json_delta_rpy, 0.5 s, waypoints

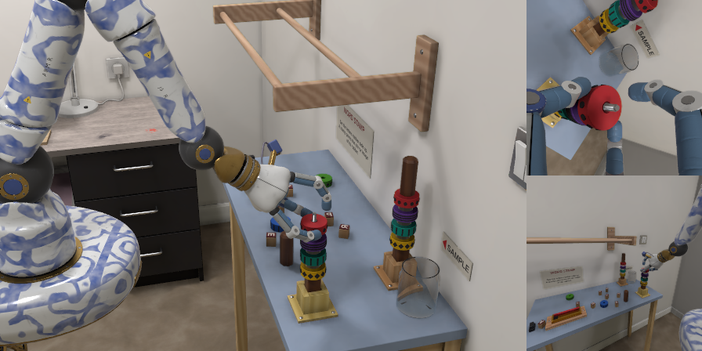R 560 62 210, 78 14 -61, 44 -82 38, 49, tips 0 -36 147, 21 13 144, -32 19 147. Base. Camera 492 -912 799, -2 89 -46, 100 2 -1

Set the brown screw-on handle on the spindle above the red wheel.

{"arm": {"position": {"x": -0.3, "y": -0.4, "z": 11.7}, "grip": 0.46, "thumb": {"thumb_x": 0.0, "thumb_y": -5.0, "thumb_z": 0.0}, "index": {"index_x": 12.7, "index_y": 7.5, "index_z": 2.2}, "middle": {"middle_x": -3.7, "middle_y": 1.8, "middle_z": -1.0}}, "base": {"forward": 0.0, "left": -0.1, "turn_left": 0.0}}
